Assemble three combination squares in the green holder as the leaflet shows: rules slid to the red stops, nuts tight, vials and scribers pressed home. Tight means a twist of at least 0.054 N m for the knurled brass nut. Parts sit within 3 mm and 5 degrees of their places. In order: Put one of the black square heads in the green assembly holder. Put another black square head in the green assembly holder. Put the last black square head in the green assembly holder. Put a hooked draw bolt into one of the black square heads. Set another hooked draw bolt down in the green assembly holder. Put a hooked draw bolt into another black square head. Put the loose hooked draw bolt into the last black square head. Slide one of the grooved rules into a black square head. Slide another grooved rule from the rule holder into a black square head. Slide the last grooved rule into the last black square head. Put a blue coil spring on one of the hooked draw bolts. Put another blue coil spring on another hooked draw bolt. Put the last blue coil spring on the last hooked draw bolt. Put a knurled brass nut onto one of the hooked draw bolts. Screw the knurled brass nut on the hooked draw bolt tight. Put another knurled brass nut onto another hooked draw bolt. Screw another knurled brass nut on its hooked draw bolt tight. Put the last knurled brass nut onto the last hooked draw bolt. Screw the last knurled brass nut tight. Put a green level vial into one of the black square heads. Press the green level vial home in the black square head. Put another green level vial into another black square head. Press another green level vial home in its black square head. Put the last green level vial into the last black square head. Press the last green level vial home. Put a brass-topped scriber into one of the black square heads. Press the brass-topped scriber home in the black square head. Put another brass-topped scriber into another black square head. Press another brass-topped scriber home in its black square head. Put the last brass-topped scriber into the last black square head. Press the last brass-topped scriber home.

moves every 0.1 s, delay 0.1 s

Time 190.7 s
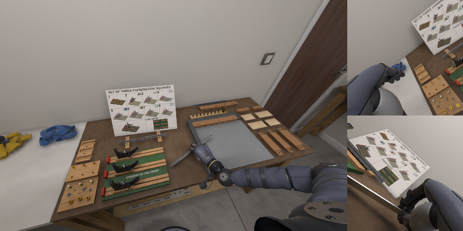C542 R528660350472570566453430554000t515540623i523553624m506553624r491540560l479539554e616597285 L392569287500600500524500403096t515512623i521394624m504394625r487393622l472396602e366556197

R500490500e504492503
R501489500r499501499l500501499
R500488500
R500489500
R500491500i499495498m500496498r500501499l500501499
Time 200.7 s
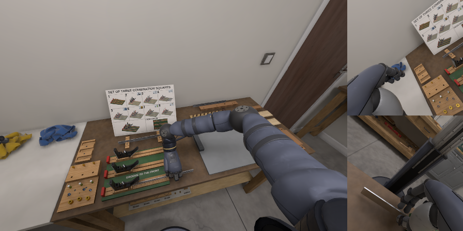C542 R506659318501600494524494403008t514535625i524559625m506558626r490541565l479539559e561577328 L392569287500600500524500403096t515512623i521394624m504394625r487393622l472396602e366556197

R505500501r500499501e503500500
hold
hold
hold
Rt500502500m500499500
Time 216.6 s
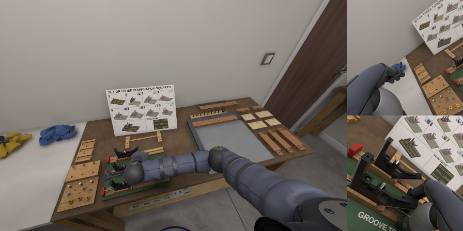C542 R459657327498600508480492598008t514535624i523559626m506559625r490540562l478540555e546611310 L392569287500600500524500403096t515512623i521394624m504394625r487393622l472396602e366555197

R544474512504506501500r500500502e536490509
R547476514505508500500e537490507
R546476515505508500500r500501502e537490504
R546477515506508500500e537489502
R546477515506508500500e537487501
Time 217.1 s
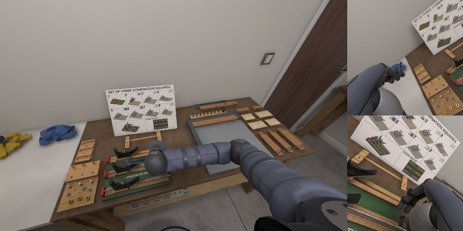C542 R481642334498599515491485598008t514535624i523559626m506559625r490540565l479539559e565605314 L392569287500600500524500403096t515512623i521394624m504394625r487393622l472396602e366555197

R546477514505508500500e536486499
R546477515505509499500e536485498
R546477515505509499500e535484496
R546477515505508499500e536483493
R546478514505508499500e536482491
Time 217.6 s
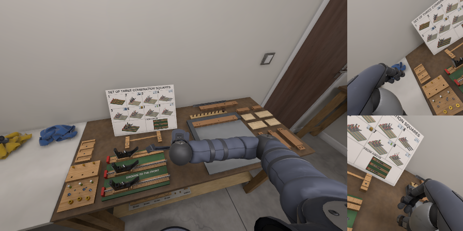C542 R507630342501597526507474596008t514535624i523559626m506559625r490540566l479539559e585597313 L392569287500600500523500403096t515512623i521394624m504394625r487393622l472396602e366555197

R546478514506508499500e535480490
R546477515506508499500
R546477515505508499500
R546478515505508498500
R545478515505508498500
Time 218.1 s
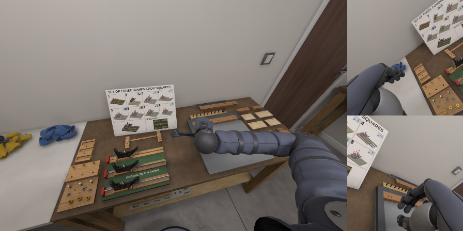C542 R532617350507594535520465591008t514535624i523559626m506559625r490540566l479539559e605586306 L392569287500600500524500403096t515512623i521394624m504394625r487393622l472396602e366555197

R545477515505508498500e528475481
R546477515505508498500e526473480
R546477515505509498500
R545478514505508498500
R542479514505507498500
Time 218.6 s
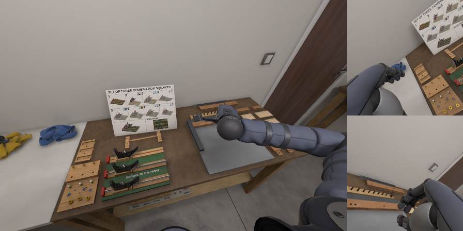C542 R558605359516590541533456584008t514535624i523559626m506559625r490540566l479539559e620574296 L392569287500600500524500403096t515512623i521394624m504394625r487393622l472396602e366555197

R536482512504507498500
R522489507
hold
hold
hold
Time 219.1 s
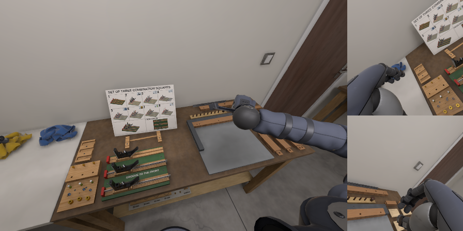C542 R573597364522587544539451578008t514535624i523559626m506559625r490540566l479539559e626567288 L392569287500600500524500403096t515512623i521394624m504394625r487393622l472396602e366555197

hold
hold
B500500502
B500500506
B500500513
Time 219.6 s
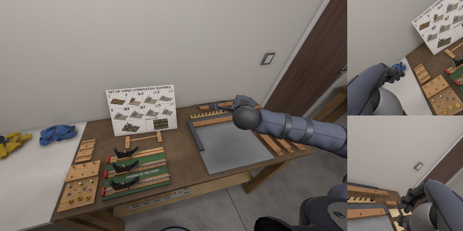C542 R573597364522587544539450578008t514535624i523559626m506559625r490540566l479539559e626567288 L392569287500600500523500403096t515512623i521394624m504394625r487393622l472396602e366555198

B500500520
L499500499 B500500527
R499499500 B500500533
B500500539
B500500545
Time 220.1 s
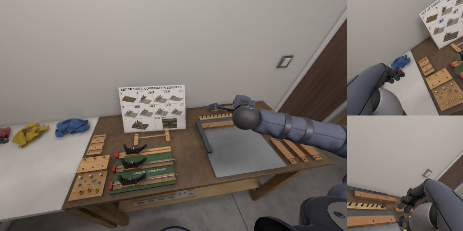C542 R573597364522587544539451578008t514535624i523559626m506559625r490540566l479539559e627567286 L392569287500600500524500403096t515512623i521394624m504394625r487393622l472396602e366555199

R499500500 B500500551
B500500556
R499500500 L499500499 B500500561
B500500565
B500500570
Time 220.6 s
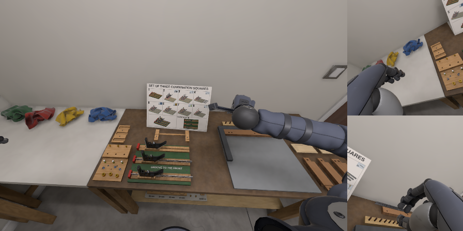C542 R572597364522587544539451578008t514535624i523559626m506559625r490540566l479539559e628568285 L392569286500600500524500403096t515512623i521394624m504394625r487393622l472396602e366556200

B500500573
L500500499 B500500576
B500500579
B500500582
R499500500 B500500583
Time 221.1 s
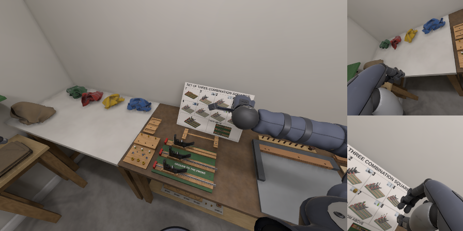C542 R572597364522587544539451578008t514535624i523559626m506559625r490540566l479539559e628568284 L392569286500600500524500403096t515512623i521394624m504394625r487393622l472396602e366556201

B500500584
B500500585
B500500585
B500500584
B500500583
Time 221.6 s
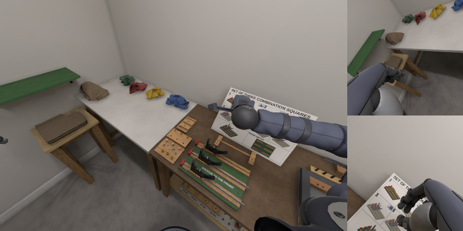C542 R572597364522587544539451578008t514535624i523559626m506559625r490540566l479539559e628568285 L392569286500600500523500403096t515512623i521394624m504394625r487393622l472396602e366556201

B500500581
B500500579
B500500577
B500500574
B500500569
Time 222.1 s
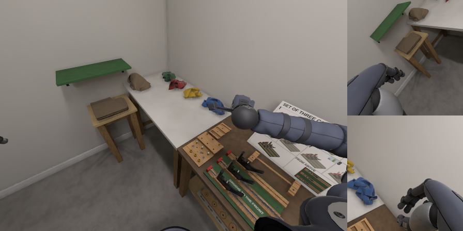C542 R572597364522587544539451578008t514535624i523559626m506559625r490540566l479539559e628568285 L392569286500600500524500403096t515512623i521394624m504394625r487393622l472396602e366556200

B500500565
R501500500 B500500560
B500500556
B500500550
R501500499 L501500501 B500500545
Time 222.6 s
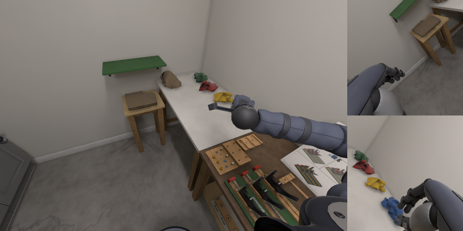C542 R572597364522587544539451578008t514535624i523559626m506559625r490540566l479539559e627568286 L392569286500600500524500403096t515512623i521394624m504394625r487393622l472396602e366556199

B500500539
B500500533
R501500500 B500500526
B500500519
B500500513
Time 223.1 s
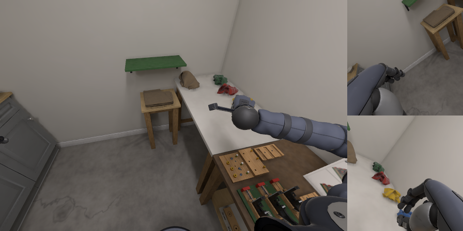C542 R573597364522587544539450578008t514535624i523559626m506559625r490540566l479539559e627568287 L392569287500600500524500403096t515512623i521394624m504394625r487393622l472396602e366556198

R502500500 L501500501
B496500501
B487500499
R500499498 B475500499
R501497495501500500500 B464500500
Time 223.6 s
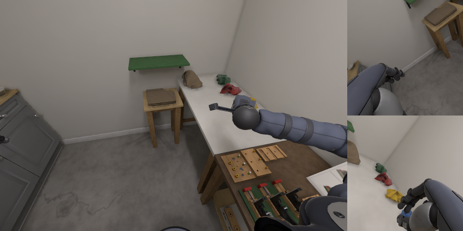C543 R573598363522587544539451578008t514535624i523559626m506559625r490540566l479539559e626567287 L392569287500600499523499403096t515512623i521394624m504394625r487393622l472396602e366555197

B454500500
L501498495 B446500499
B440500499
B437500499
B435500500
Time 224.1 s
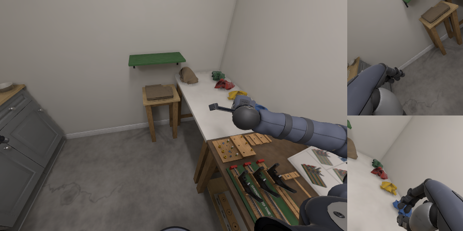C542 R573597364522587545539450578008t514535624i523559626m506559625r490540566l479539559e625567291 L392569287500600500523500403096t515512623i521394624m504394625r487393622l472396602e365555200

B435500499
B438500499
B443500499
B450500500
B458500500
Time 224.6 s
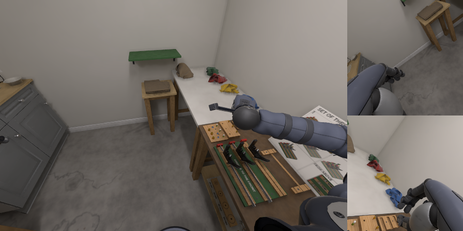C542 R573597364522587545539450577008t514535624i523559626m506559625r490540566l479539559e625568291 L392569287500600500524500403096t515512623i521394624m504394625r487393622l472396602e365556201

B468500500
B480500500
B491500500
B498500495
B501500486
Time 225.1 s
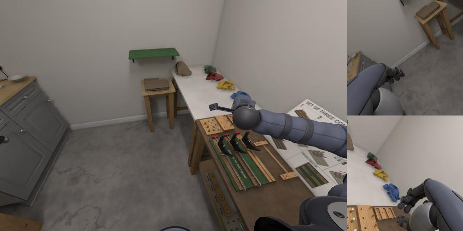C542 R573597364522587545539450577008t514535624i523559626m506559625r490540566l479539559e626568289 L392569287500600500524500403096t515512623i521394624m504394625r487393622l472396602e366556198

B501500475
R502500499 B500500465
B500500455
L502499500 B500500446
R501500500 B500500439
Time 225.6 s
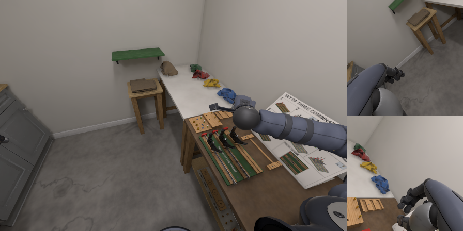C542 R573597364522587545539450578008t514535624i523559626m506559625r490540566l479539559e625567291 L392569287500600500524500403096t515512623i521394624m504394625r487393622l472396602e367556195

R500500501500501500500 B500500433
R501500500 B500500428
R501500499 B500500424
B500500422
B500500421
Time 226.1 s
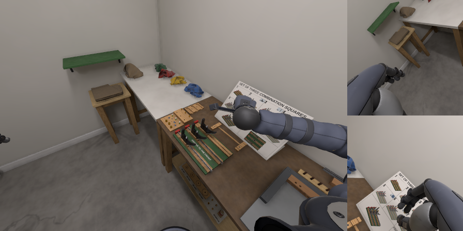C542 R573597364522587545539450577008t514535624i523559626m506559625r490540566l479539559e624567291 L392569287500600500523500403096t515512623i521394624m504394625r487393622l472396602e367555194

B500500421
B500500423
B500500427
B500500432
B500500438
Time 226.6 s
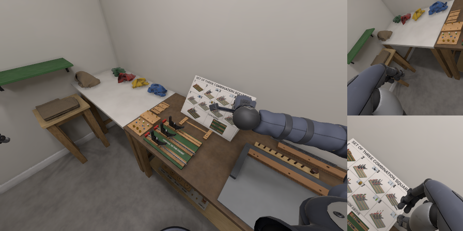C542 R573597363522587545539450577008t514535624i523559626m506559625r490540566l479539559e624567291 L392569287500600500523500403096t515512623i521394624m504394625r487393622l472396602e367555194

B500500445
B500500454
R499499500 B500500464
L499500499 B500500474
R498500500 B500500484
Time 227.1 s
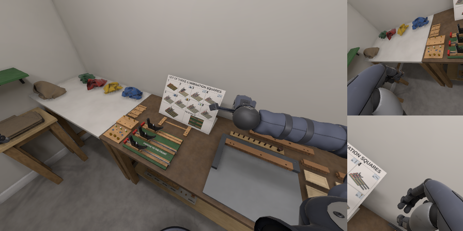C542 R573597364522587545539450577008t514535624i523559626m506559625r490540566l479539559e625567289 L392569287500600500523500403096t515512623i521394624m504394625r487393622l472396602e366555196

R498500501500499500500 L499500498
L499500499
hold
hold
hold
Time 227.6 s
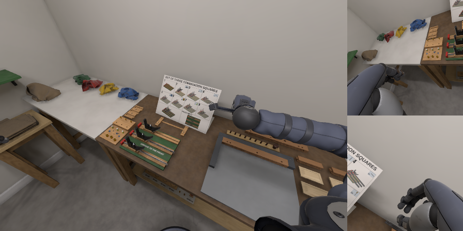C542 R573597364522587545539450578008t514535624i523559626m506559625r490540566l479539559e626568288 L392569287500600500524500403096t515512623i521394624m504394625r487393622l472396602e366555197

hold
R500502500 L500502500
R500509500e500509500 L500509500e500509500
R500518500e500518500 L500517500e500518500
R500524500e500523500 L500524500e500523499
R500526500e500523500 L500527500e501523497
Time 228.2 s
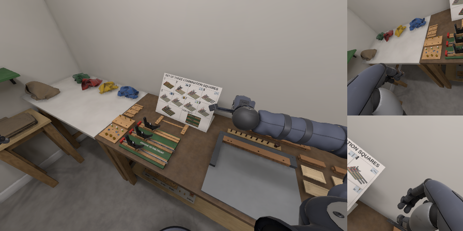C542 R573598364522587545539450578008t514535624i523559626m506559625r490540566l479539559e626566288 L392569287500600500523500403096t515512623i521394624m504394625r487393622l472396602e366554197

R500526500e500523500 L500526500e501523498
R500523500e500523500 L500522499e500522500
R500521500e500522500 L500520500e500522500
R500517500e500520500 L500517500e499521502
R500510500e500515500 L500511500e499517504
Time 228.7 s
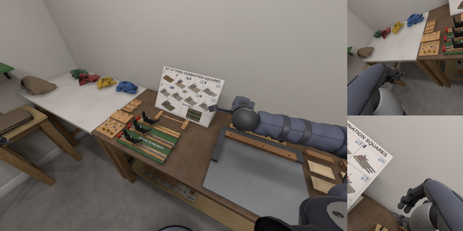C542 R573599364522587545539450578008t514535624i523559626m506559625r490540566l479539559e626567288 L392570287500600500524500403096t515512623i521394624m504394625r487393622l472396602e366554196

hold
hold
hold
hold
hold
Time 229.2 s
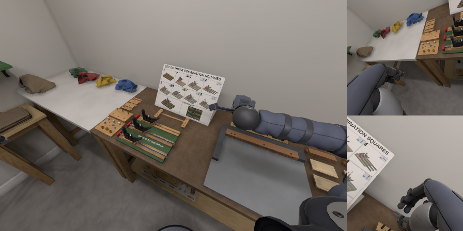C542 R573597364522587545539450578008t514535624i523559626m506559625r490540566l479539559e626568288 L392569287500600500523500403096t515512623i521394624m504394625r487393622l472396602e366556197

R513509510t501499501
R527518520
R535523526t501499500
R537524528
R538525529500501500500
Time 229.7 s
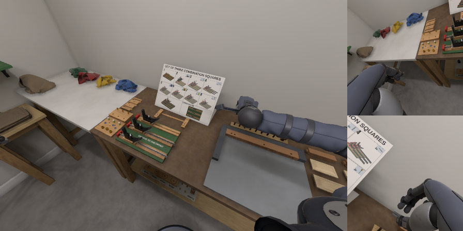C542 R584605373522587545539450578009t515534625i523559626m506559625r490540566l479539559e628566284 L392569287500600500523500403096t515512623i521394624m504394625r487393622l472396602e366556197

R538525529
R538525530
R538526529
R538526529
R538526529
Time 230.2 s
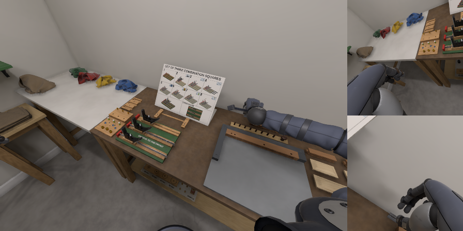C542 R605619389523587544539451578010t515534624i523559626m506559625r490540566l479539559e629568283 L392569287500600500524500403096t515512623i521394624m504394625r487393622l472396602e366556197

R537526529501501500500
R536527528e490513514 L500500500
R530529524
R523527518
R512517510
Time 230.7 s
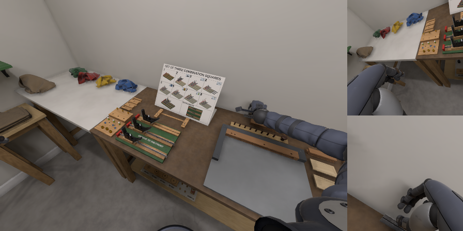C542 R624633403523587544540450577010t515534624i523559626m506559625r490540566l479539559e624574289 L392569287500600500523500403096t515512623i521394624m504394625r487393622l472396602e366556197

R503505503
hold
hold
R501505503
R502511505
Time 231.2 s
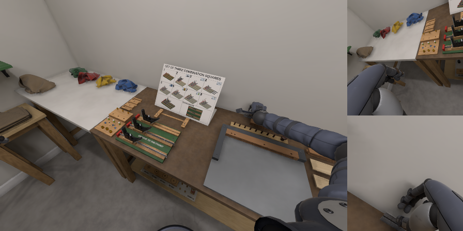C542 R626636404523586545540450577010t515534624i523559626m506559625r490540566l479539559e622577291 L392569287500600500524500403096t515512623i521394624m504394625r487393622l472396602e366556198

R502513504
R502512501
R500511500m500501500
R500510501
R500506501
